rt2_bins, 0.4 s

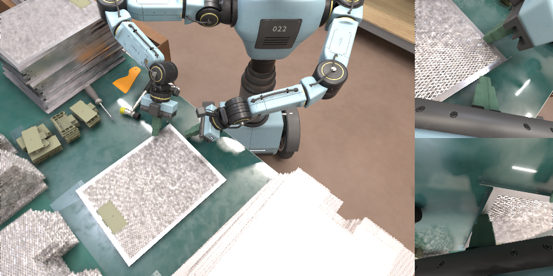R 399 -427 24, 52 -20 -83, 35 94 -1, 0. L 405 -312 24, -5 -74 -67, -100 8 -1, 0. Camera 920 -262 842, -52 1 -86, 2 100 0

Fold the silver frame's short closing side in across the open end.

0 128 128 128 128 128 128 251 178 155 133 137 129 175 255
